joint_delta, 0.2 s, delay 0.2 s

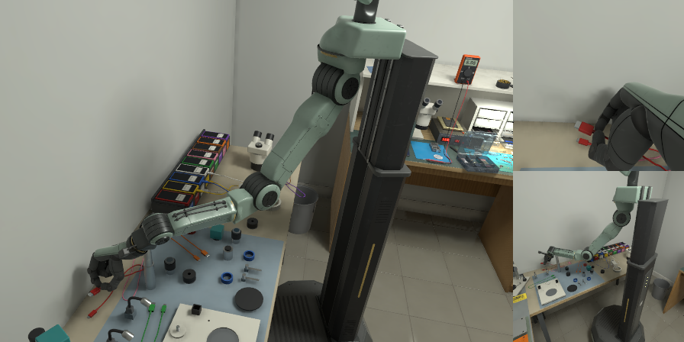R joints -29 33 61 -27 -58 81, 774 315 853, 26 37 -89, 81 -59 0, 0, tips 22 45 129, 25 62 131, 8 53 79, -13 51 69. Torso joints 665. Base. Camera 456 1127 1745, -11 -85 -52, -99 9 6

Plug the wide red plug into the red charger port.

R507493615534416441500t501507497i502493496m500501498r500501498 B500500500
